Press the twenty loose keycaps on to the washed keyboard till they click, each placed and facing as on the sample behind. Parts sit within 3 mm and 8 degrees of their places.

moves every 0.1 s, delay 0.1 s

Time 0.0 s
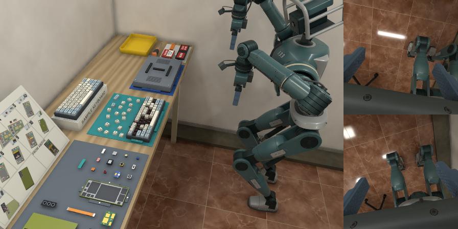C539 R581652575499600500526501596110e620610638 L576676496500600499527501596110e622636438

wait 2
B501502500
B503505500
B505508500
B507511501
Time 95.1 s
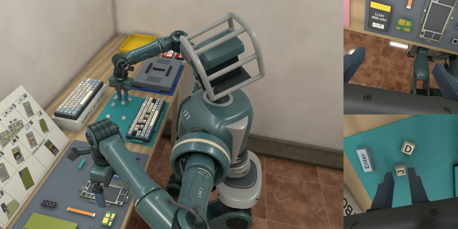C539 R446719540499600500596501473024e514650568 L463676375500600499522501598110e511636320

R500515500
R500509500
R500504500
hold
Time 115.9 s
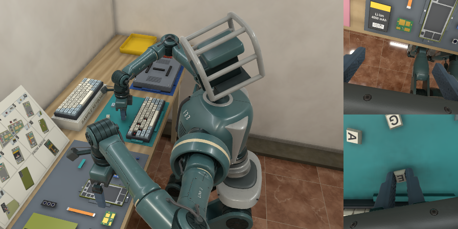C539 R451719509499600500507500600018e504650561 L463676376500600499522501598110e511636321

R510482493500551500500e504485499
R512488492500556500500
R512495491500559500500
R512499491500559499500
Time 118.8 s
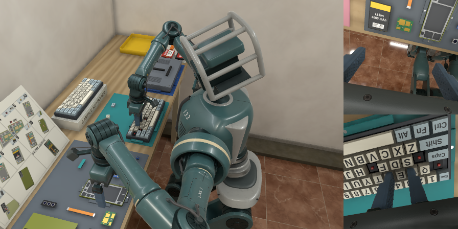C539 R470716494499600500477500403023e504633555 L463676376500600499522501598110e511636320

hold
hold
hold
hold
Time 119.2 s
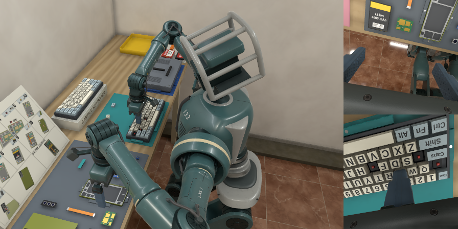C539 R470715494499600500477500403000e505633555 L463676376500600499522501598110e511636320

R500503500
R500507500
R500510500
R500512500
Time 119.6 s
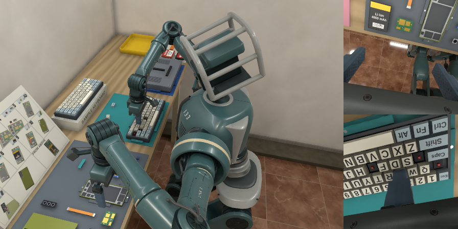C539 R470716494499600500477500403000e504633555 L463676375500600499522501598110e511635320

R500513500
hold
hold
R500503500
R499495500499501499524
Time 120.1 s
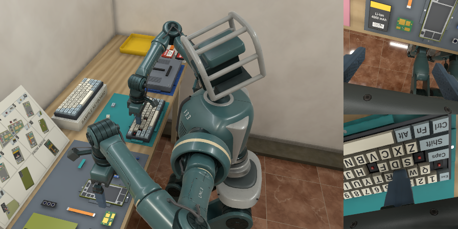C539 R470716494499600500477500403000e504633555 L463676375500600499522501598110e511636320

R495492501499505500500
R489492504500511501500
R473495512500525500500
R457498519500539500500e494498493
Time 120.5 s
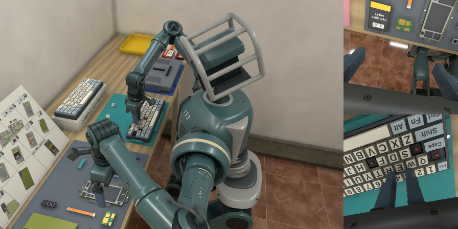C539 R465713496499600500460499408024e505633555 L463676375500600499522501598110e511636320

R445500523500550500500
R440500524500554500500
R443505524500553500500
R449511522501547500500
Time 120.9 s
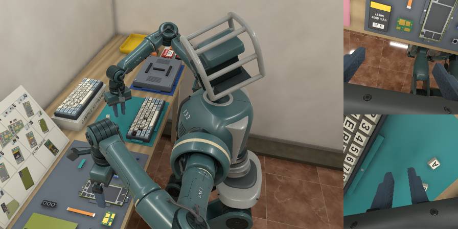C539 R442713507500600499409499460024e499635550 L463676376500600499522501598110e511635320

R464513515501532501500
R480512508500518501500e491515497
R493507503500507501500e496512502
hold
